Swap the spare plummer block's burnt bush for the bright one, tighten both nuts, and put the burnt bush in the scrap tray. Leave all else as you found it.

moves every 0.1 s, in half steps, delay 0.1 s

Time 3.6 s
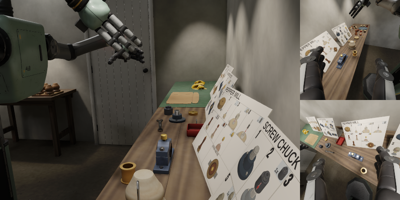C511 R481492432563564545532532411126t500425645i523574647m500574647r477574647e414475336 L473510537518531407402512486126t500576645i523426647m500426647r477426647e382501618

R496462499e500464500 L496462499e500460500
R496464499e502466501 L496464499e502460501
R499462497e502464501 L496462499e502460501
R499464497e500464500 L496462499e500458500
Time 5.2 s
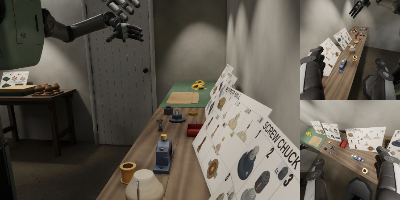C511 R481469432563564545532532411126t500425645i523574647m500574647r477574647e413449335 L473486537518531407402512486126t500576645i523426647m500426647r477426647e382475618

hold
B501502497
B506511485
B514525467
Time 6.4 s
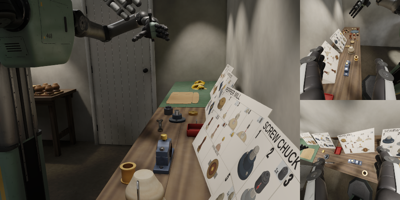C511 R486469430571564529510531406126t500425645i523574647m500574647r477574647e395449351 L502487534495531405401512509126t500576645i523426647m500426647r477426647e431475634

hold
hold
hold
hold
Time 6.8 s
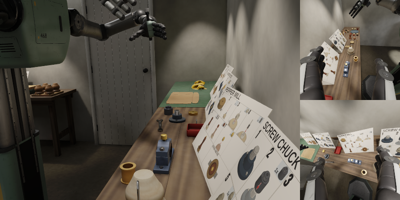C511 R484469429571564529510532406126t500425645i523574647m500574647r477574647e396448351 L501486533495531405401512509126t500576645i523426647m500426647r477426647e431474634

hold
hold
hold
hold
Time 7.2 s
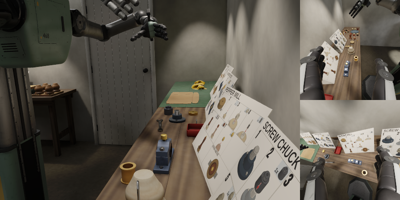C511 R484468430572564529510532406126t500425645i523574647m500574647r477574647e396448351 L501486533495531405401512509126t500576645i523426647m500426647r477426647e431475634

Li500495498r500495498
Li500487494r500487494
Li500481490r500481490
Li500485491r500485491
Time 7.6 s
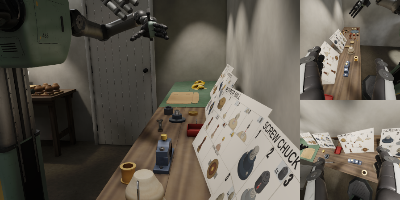C511 R484468429572564529510532406126t500425645i523574647m500574647r477574647e396448351 L501486533495531405401512509126t500576645i523418643m500426647r477418643e431475634

Li500487491r500487491
Li500488491r500488491
hold
hold
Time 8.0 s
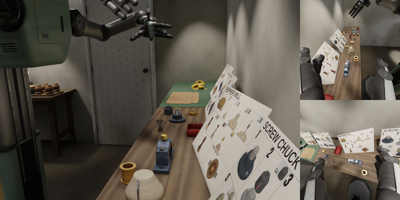C511 R484468429572564529510532406126t500425645i523574647m500574647r477574647e396448351 L501486533495531405401512509126t500576645i523400632m500426647r477400632e431475634

hold
Ri500505498r500505498
Ri500514493r500514493
Ri500523487r500523487
hold
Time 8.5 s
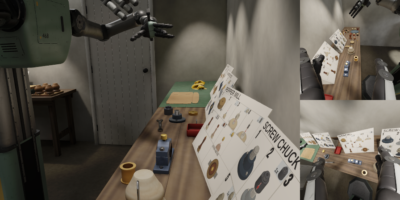C511 R484468429572564529510532406126t500425645i523582643m500574647r477582643e396448351 L501486533495531405401512509126t500576645i523398629m500426647r477398629e431475634

Ri500513491r500513491
Ri500509493r500509493
hold
hold
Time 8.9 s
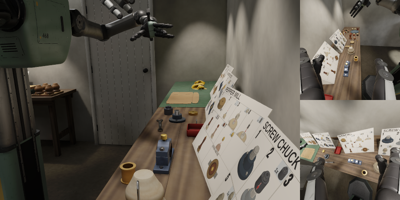C511 R484468429572564529510532406126t500424645i523601631m500574647r477601631e396448351 L501486533495531405401512509126t500576645i523398629m500426647r477398629e431475634

R503510503507504505500t500502500m500499500 L500512496499500491500t500498500m500502500
R512522507511508511500t500505500m500495500 L504526491497498481500t500495500m500505500
R520532510517512516500t500508500m500492500 L508538486496498473500t500492500m500508500
R523540511520514519500t500510500m500490500 L510544485496498466500t500490500m500510500
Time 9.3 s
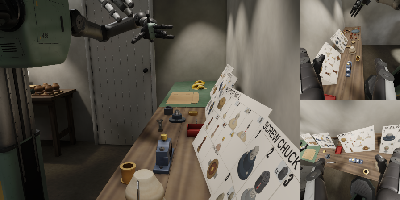C511 R486471430570565530506536407126t500427645i523603629m500572647r477603629e398449351 L502489532498530405402519508126t500573645i523398629m500429647r477398629e430477634

R525546512520516521500t500510500m500490500 L511546483497500464500t500490500m500510500
R525548512519518523500t500509500m500490500 L511546483499502465500t500491500m500511500
R523550513519520523500t500507499m500489499 L509544482501506464500t500493500m500511500
R523550513520520521500t500506499m500489499 L509540482503508465500t500494500m500511500
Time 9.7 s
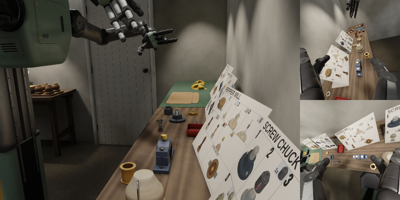C511 R492482433562572532485550415100t500439646i523603629m500557647r477603629e408451353 L505501528505528404412547509100t500561646i523398629m500443647r477398629e431479633

R523552513519520523500t500506500m500489500 L509538484505508465500t500494499m500511500
R521554513517520522500t500507500m500490497 L509536484505510465500t500493499m500511495
R520558514515520521500t500508500m500489492e537508515 L506534481507512466500t500492499m500511491
R520558514515520523500t500509500m500489488e539510516 L506532481508514469500t500492500m500511487
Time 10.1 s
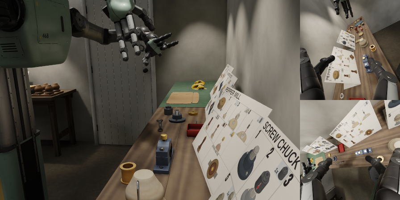C511 R498494437554577534464557426080t500446645i523603629m500543645r477603629e416454356 L508509524505530405428568517079t500554645i523398629m500458644r477398629e435484631

R520558514515522523500t500509497m500490487 L504530480508516469500t500491497m500510488
R518564514513524522500t500509494m500490491 L502530479508518469500t500491494m500510492
R518564514513524522500t500509491m500490496 L501528481510520470500t500491491m500510497
R516566515512524524500t500509489m500490499 L501526481510520470500t500491488m500510499
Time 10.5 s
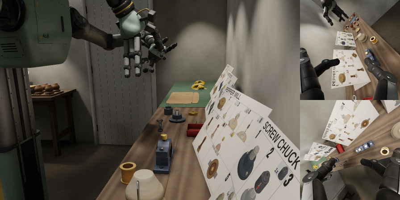C511 R503508440545583533442556440055t500457642i523603629m500529631r477603629e425458360 L510517520501535406449581529055t500543642i523398629m500471631r477398629e442490626

R513568516510524523500t500509489m500495500 L501526481509520471500t500490489m500505500
R513568516508524523500t500509492m500495500 L501526481509520471500t500490493m500505500
R510570517506524522500t500508496m500496500 L499524480509522471500t500492496
R509570516506524522500t500507499m500497500 L499524480510522474500t500493499
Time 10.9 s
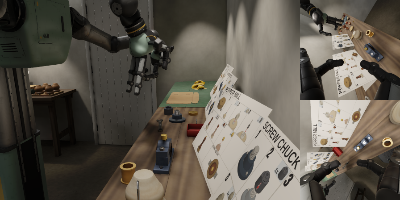C511 R507524444535588533423547457035t500469629i523603629m500522631r477603629e434464365 L510523516495542409473587542035t500531629i523398629m500479631r477398629e449494621

R509574516506526522500t500506500e540526529 L499524480510522474500t500494500
R507576516504526521500t500507500 L498524482510522474500t500494501
R504574517503526520500t500505500 L497524481508522473500
R502576518503526520500t500504500 L497524480508524473500t500501500m500501500
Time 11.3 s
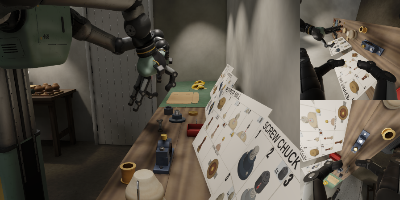C511 R509540447526592530410534475026t500476629i523603629m500520630r477603629e442470372 L511529512489550414499586550026t500524629i523398629m500480631r477398629e456495616

R499578519502528522500t500500499m500497499 L497526480510524474500t500499499i500501501m500504498r500501501
R497580518500528522500t500502499i500497502m500494498r500497502 L499526480510524474500t500499500i500500499m500501500r500500499
R497582518498528521500t500501500i500499500m500500501r500499500 L497526480510524476500t500499500
R494582519498528521500i500501499m500502501r500501499 L497526481510524476500t500498500i500499499m500498501r500499499
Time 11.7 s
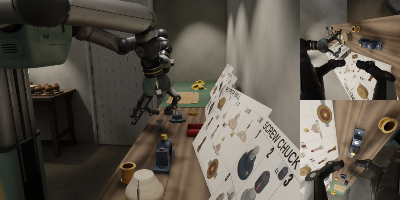C511 R509556451517595527402520492022t500478628i523602630m500517630r477602630e447477378 L511534508484557420522581554023t500523629i523398630m500483630r477398630e461496611

R490582520497528518500 L497526481510526474500t500498500
R488576519495526517500 L497526481510526476500i500497498r500497498
R490562515497520514500 L496528479510526476500i500497497r500497497e530492467
R494544510498514510500 L496530479510526476500i500498498r500498498e530486469
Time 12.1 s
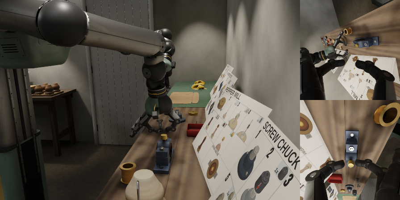C511 R508574456507597522401505513023t500478629i523603629m500519631r477603629e453486388 L511541505481566427547571552023t500522629i523399631m500481631r477399631e468496605

R494524504498510506500 L498528478509526478500i500499499r500499499e530488467
R496508500 L498530478511526478500e530486467
L497530480511526477500e530482467
L497530480511526477500e527486465
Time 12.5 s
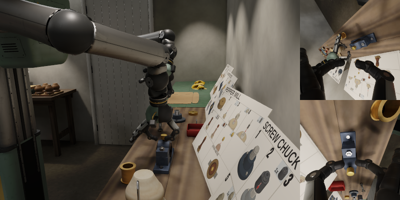C511 R507581457504598520402500520023t500478629i523603629m500519631r477603629e454489392 L511548500479574436568558545023t500521629i523397629m500481631r477397629e474493599

L496532477511526478500
L496534477511528478500
L498534478511528478500
L498534478511528478500
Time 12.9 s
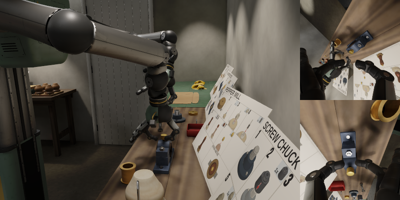C511 R507581457504598520402500520023t500478629i523603629m500519631r477603629e454489392 L511557495480583448586540531023t500521629i523397629m500481631r477397629e480491589

L498534478511528478500e523492458
L498536478511528478500e526480457
L499536476513526479500
L499536476513526479500
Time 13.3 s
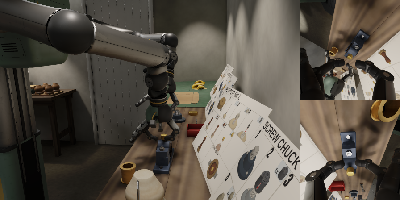C511 R507581457504598520402500520023t500478629i523603629m500519631r477603629e454489392 L511564491483589458595526516023t500521629i523397629m500481631r477397629e484489583

L499538476512528481500
L499538476514528482500
L499538476514528482500
L499536476514526482500
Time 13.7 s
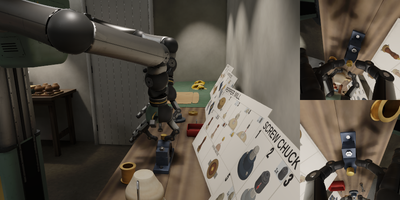C511 R507581457504598520402500520023t500478629i523603629m500519631r477603629e454489392 L512574485490595471599509495023t500521629i523397629m500481631r477397629e488489569

L499530480510520485500
L499520487507514488500
L498510495505508493500
L496504499
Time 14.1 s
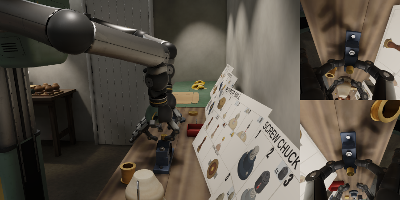C511 R507581457504598521402500520023t500478629i523603629m500519631r477603629e454489392 L512580482495598479598501482023t500521629i523397629m500481631r477397629e489490563

hold
hold
L498498499
hold
hold
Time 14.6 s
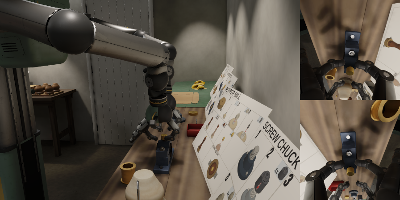C511 R507581457504598520402500520023t500478629i523603629m500519631r477603629e454489392 L512581482496598480598500480023t500521629i523397629m500481631r477397629e489490562

hold
R495498502
L495496502
hold
hold
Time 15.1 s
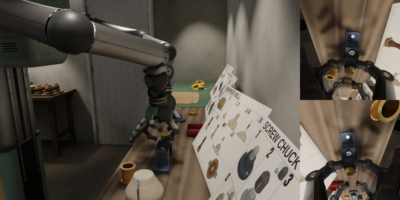C511 R507581457504598520402500520023t500478629i523603629m500519631r477603629e454489392 L512580482496598480598500480023t500521629i523397629m500481631r477397629e489490562

hold
R499516502 L503518499500502500500
R503534503 L503536497
R504536501 L501538496
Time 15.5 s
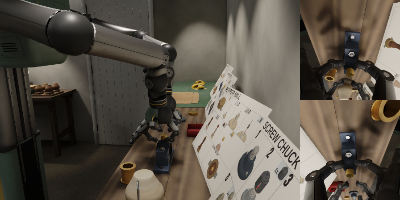C511 R507585457504598520402500520023t500478629i523603629m500519631r477603629e454491394 L512585481495598480598500479023t500521629i523397629m500481631r477397629e489492561

R502528501 L503528499499502497500
R497522501 L500522500
R497514501 L497516501
R497508501 L497508501
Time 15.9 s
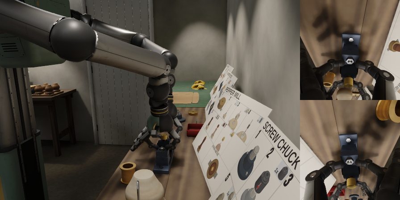C511 R508590458504598521402500520023t500479629i523603629m500519630r477603629e454494395 L513590481496598480598499479023t500521629i523397629m500481630r477397629e488494559

L498502499
hold
R498502499
R500502500t500502501m500499501 L501500503t500499500m500501500
R512496507t500501500i500499501m500498500r500499501 L513498511i500501501m500503499r500501501
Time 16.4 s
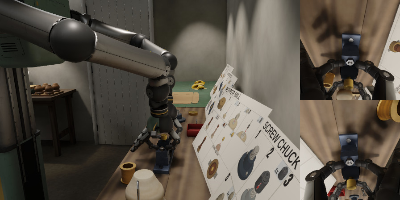C511 R508590458504598521402500520022t500479628i523603629m500519630r477603629e454494396 L513590481496598480598499479022t500521629i523397629m500481630r477397629e488495559

R523492513t500503499i500496504m500495498r500496504 L525494519t500497499i500505504m500506498r500505504
R513494505t500504498i500494505m500492496r500494505 L517494507t500495498i500506505m500509496r500506505
R498498488t500500501i500501499m500499500r500501499 L502496490i500506505r500506505
R494500472t500499501m500499500 L493496474t500497499i500506505r500506505
